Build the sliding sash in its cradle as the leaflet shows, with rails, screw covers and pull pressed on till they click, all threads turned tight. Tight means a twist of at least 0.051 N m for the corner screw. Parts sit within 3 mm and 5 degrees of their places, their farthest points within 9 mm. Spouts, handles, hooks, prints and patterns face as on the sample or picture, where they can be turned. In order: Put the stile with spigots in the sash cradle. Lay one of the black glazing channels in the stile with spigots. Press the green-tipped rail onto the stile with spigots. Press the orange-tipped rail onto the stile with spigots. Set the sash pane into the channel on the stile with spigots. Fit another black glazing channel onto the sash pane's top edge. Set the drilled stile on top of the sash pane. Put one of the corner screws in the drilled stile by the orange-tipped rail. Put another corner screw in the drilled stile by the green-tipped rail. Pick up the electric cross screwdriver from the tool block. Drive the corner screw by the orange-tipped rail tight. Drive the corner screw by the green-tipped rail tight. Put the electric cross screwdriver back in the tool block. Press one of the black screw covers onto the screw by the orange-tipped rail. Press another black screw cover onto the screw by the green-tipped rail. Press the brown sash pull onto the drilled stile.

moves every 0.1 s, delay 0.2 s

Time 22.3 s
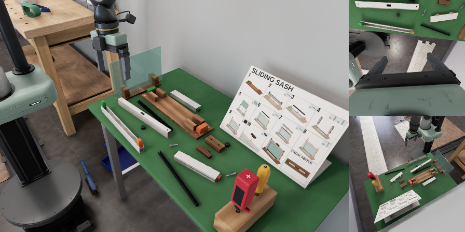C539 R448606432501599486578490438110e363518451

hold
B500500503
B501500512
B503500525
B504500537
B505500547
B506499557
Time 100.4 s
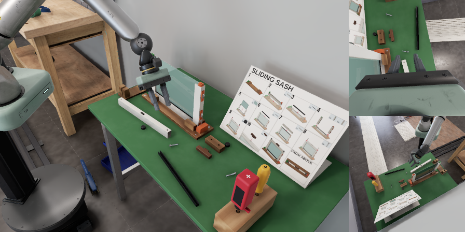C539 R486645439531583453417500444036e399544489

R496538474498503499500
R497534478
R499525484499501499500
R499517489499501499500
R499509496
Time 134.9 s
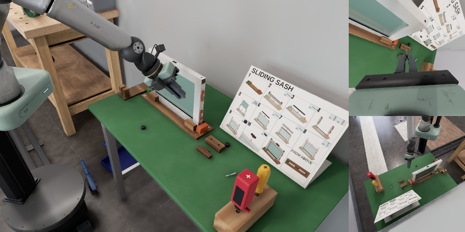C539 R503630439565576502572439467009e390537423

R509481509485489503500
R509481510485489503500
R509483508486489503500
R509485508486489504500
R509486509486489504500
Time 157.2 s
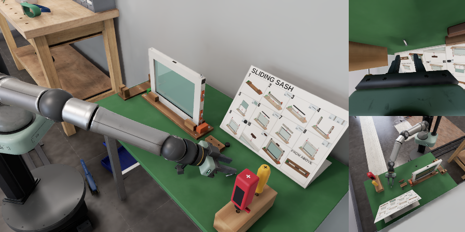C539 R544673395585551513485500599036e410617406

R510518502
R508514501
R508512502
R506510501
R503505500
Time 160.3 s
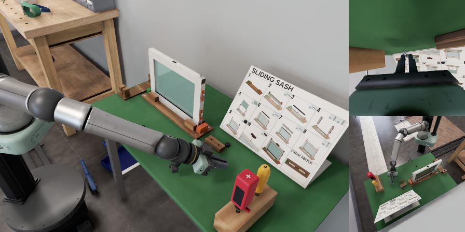C539 R540675399586550513485500599009e403611400

R450502516
R450504515
R454508514e467497479
R459510512e472501483
R470511510e480504487
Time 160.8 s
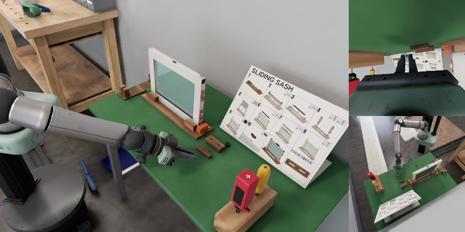C539 R509674408586550513485501599009e381600384

R481511506e488506491
R491507503e494505495
R497503501e498502498
hold
hold
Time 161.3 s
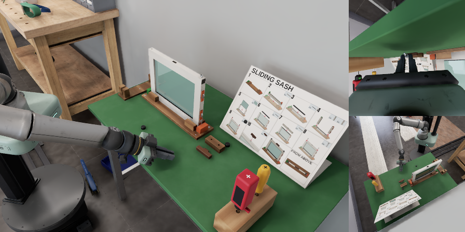C539 R494679412585550513485500599009e372602378

R500503500
R500506500
R500508499
R500507500
R500504500501500499500
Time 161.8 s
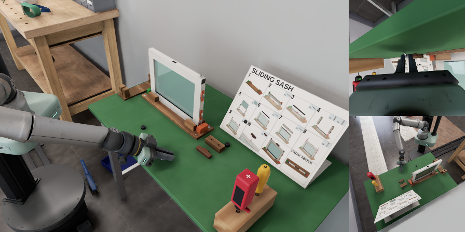C539 R494680412585550513484500599009e372603377

hold
R500500499500500500500
R500500500
R500500500500500500527
hold
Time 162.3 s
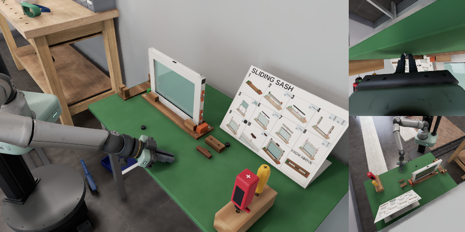C539 R494682412586550514484500599009e372606376

hold
hold
hold
hold
hold
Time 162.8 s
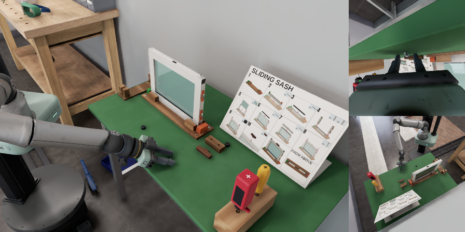C539 R494682412586550514484500599036e372606376

R499501500499500504500
R499501500499500508500
R500500501498500511500
R500501500498500514500
R500502501497500516500
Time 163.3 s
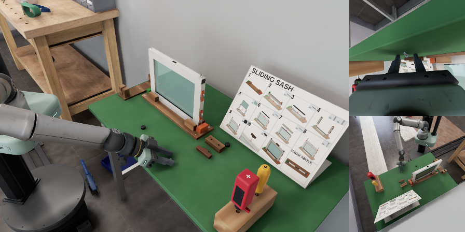C539 R494682412583555514484500599036e374600380

R500502500497500517500
R499501500497500517500
R499501499497500517500
R499500499497501517500
R499500499497501518500
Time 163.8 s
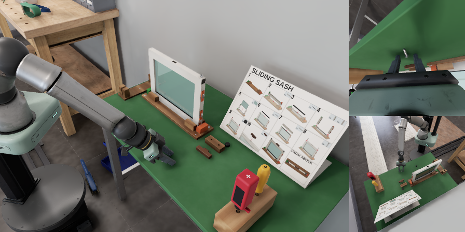C539 R494683412563577511484500599036e390577411

R499501498497500518500e522507536
R498503498497500518500
R498502498496500518500
R498502500496500517500
R498503500497500517500
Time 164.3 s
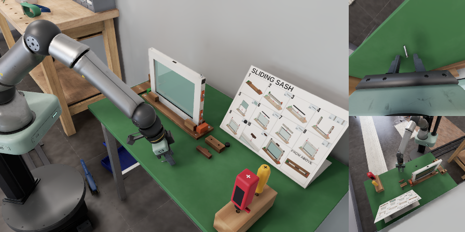C539 R493683412537593507484499599036e403577435

R498503499497500517500
R498502500497500516500
R498501500498500513500
R499502499499500510500
R499501500499500507500
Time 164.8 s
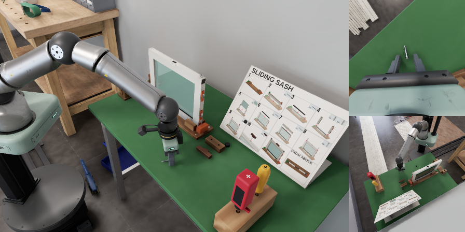C539 R492684412505600501484500599036e413590442

hold
R500500500
hold
hold
R500500500500497500500
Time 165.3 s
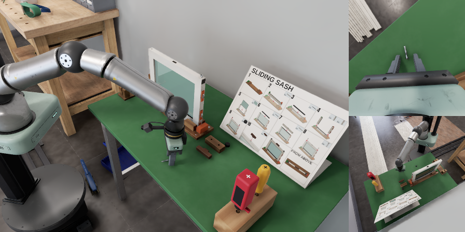C539 R492684412491600498484500599036e417596442

R500500500500494500500
R500501500500493500500
R500501500500494500500
hold
R500500500500499500500
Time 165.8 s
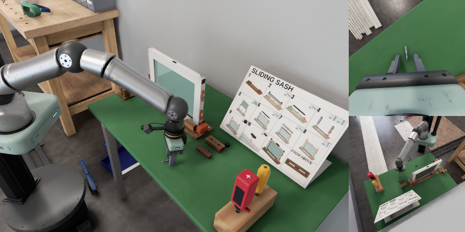C539 R492684412491600498477500597036e417596442

R500500500500499500492
hold
R500500500500500500492
hold
R500500500500500500492
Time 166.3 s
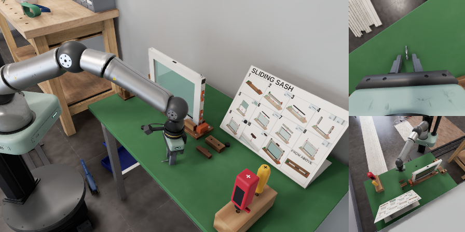C539 R492684412491600498474500596028e417596442

hold
R500500500500500500495
hold
R500500500500500500497
hold
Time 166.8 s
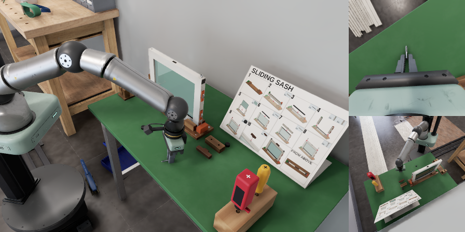C539 R492684412491600498474500597009e417596442

R500500500500500500497
hold
R500500500500500500497
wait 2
R500491502501500499500
R500481505501500498500
R502473513502499495500
R503470523505498491500
R502464529506497489500
R501461533506497488500
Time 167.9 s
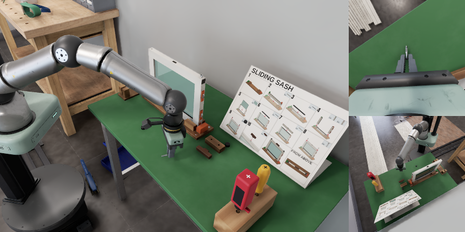C539 R492677415495600500473499596009e414590443

R499462536507496487500
R497462536507496487500
R496463537507497487500
R495464539507497487500
R493465539507496487500
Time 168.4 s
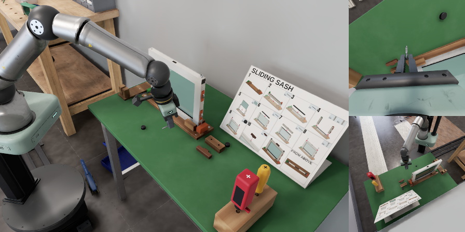C539 R492659431516598511467495594009e399569448

R492466540507496487500
R491467540507497487500
R490468541507497487500
R489469542507496487500
R488470543508496486500
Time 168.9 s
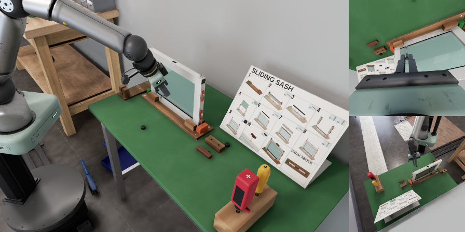C539 R488637455541587526459492591009e380554451

R487472543508496485500
R486474544508496485500
R487476544508495485500
R487479542508495484500
R488483539509496484500
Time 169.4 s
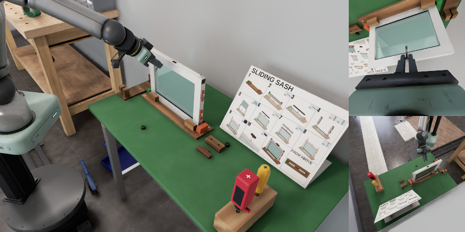C539 R481621479561568541450492586009e362545453

R489486537508496485500
R491490534508496485500
R492493532508496484500
R494496527508496485500
R496499521507497487500
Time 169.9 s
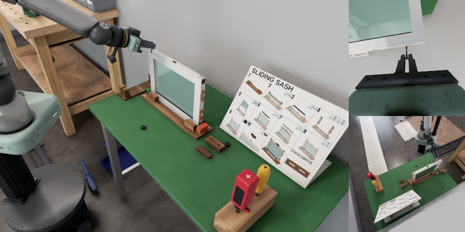C539 R475613499572544554442495581009e355543454

R498501514505498491500
R499501509503498494500
R499501504502499496500
hold
hold
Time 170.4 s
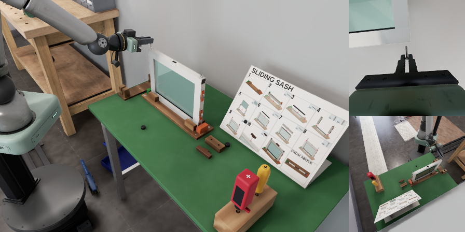C539 R472612511576520562437499577009e360544455

hold
R501501500499499500500
R502503501497499499500
R502505501496499498500e505502496
R501505501497498498500
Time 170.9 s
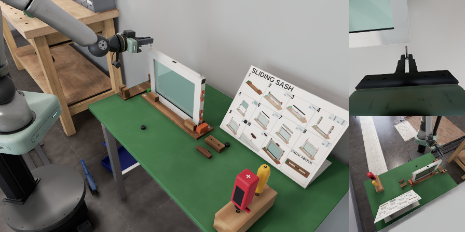C539 R472612512576517563436501577009e360545455

R501505500
R501505501
R500506500499500500500
R500506500
R500506500
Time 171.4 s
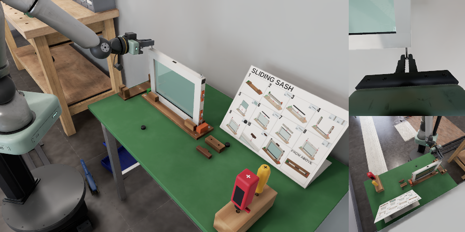C539 R473615512575518564434505575009e363546454

R500506500
R500505500
R500505500
R500505500
hold
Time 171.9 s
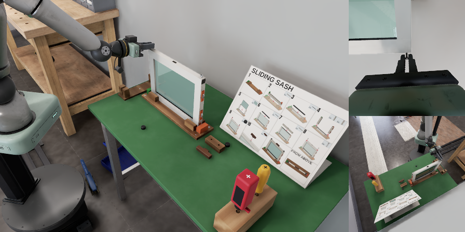C539 R473618512575519564434506575009e365546454

hold
hold
R500500500500500500517
hold
hold
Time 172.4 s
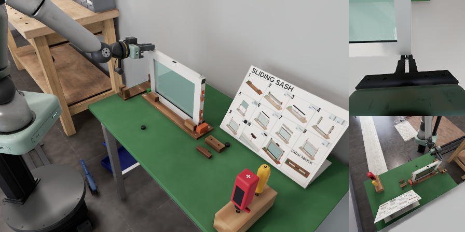C539 R473619512575519564434506575009e366547454

hold
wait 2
R495493495499500500500
R492487490497500500500
R495489487492498499500
R501496485487497499540
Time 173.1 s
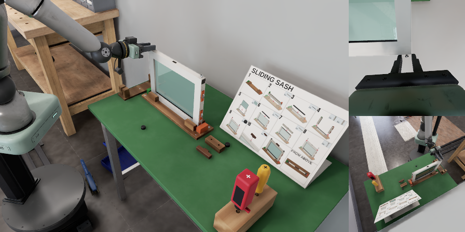C539 R472618511575519564434506575026e364546454

R504499481484497499540
R506500478483497498536
R508501475482497498500
R508501474482497499500
R509501471482498499500
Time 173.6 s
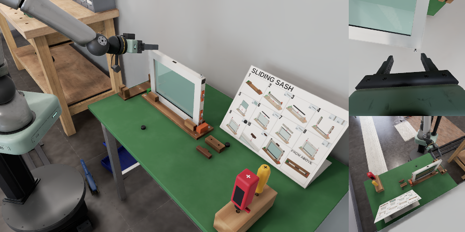C539 R472615502572533561431526568076e357544453

R511502468482497498500
R512502466482497498500
R513503464482497499500
R513503464482497499500
R514504462482497499500
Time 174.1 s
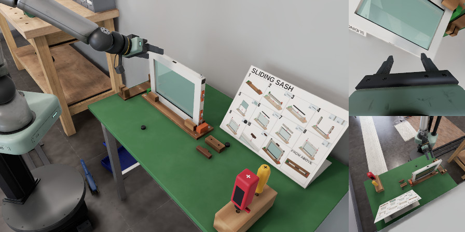C539 R478616485571550550429549551076e357544452

R515504461483497499500
R516504459483497498500
R516504458482497498500
R516504457482497499500
R517505457482497499500
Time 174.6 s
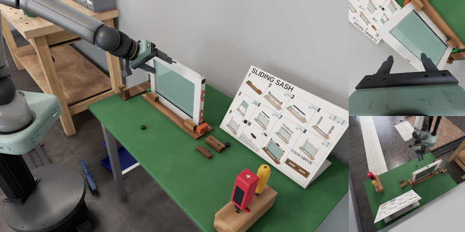C539 R486618463570562535428564527076e362546449

R518505456482497498500
R518505455482497498500
R518505455482497498500
R519505455482498498500
R519505455482498498500
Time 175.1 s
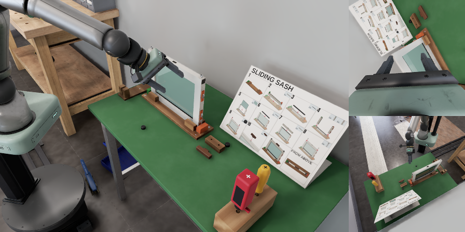C539 R496621439570570516430571498076e371550446

R519506455482497498500
R518506455483497499500
R518506456482497499500
R519505457482497498500
R518506457482498498500
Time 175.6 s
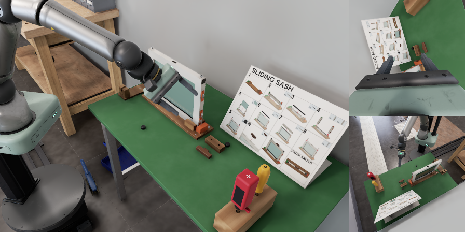C539 R506623416572570498433569473076e382556441

R518507458482498498500
R518506461482497498500
R517506461483497498500
R516506462482497498500
R516507463482497498500
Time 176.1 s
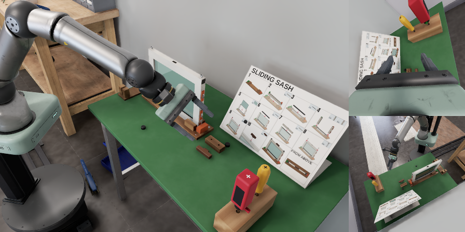C539 R516627392574564479437556447076e393566436

R516507466482497498500
R515507467482497498500
R514507470482497498500
R513508472482497498500
R513508475482497498500
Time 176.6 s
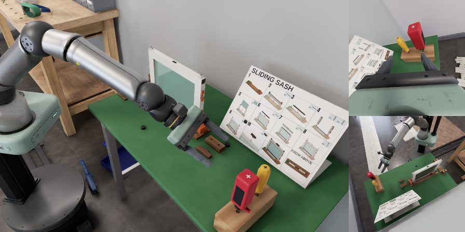C539 R526631370578550463443534425076e402577430

R511507477483497498500
R509506481485498498500
R508506486487498498500
R506505491489498499500
R503503493493499499500
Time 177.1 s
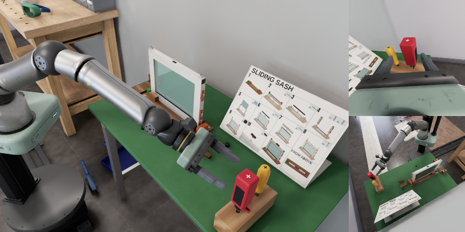C539 R533635356582533453448509415076e409590426

R502501497497500500500
R501501499499500500500
hold
hold
R504507497
